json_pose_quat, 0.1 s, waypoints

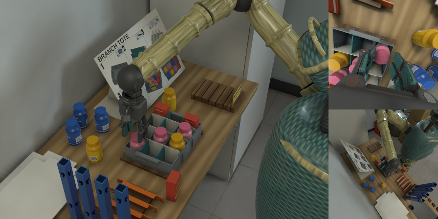R 595 215 123, 0 0 -100, 97 24 0, 48. Base. Camera -201 927 1187, 50 -54 -67, -74 -67 -1
{"arm": {"position": [0.595, 0.215, 0.123], "rotation": [0.001, -0.618, -0.786, 0.001], "gripper": 0.048}, "base": [0.000, 0.000, 0.000]}

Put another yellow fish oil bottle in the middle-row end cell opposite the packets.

{"arm": {"position": [0.618, 0.235, 0.153], "rotation": [-0.002, -0.618, -0.786, 0.002], "gripper": 0.051}}
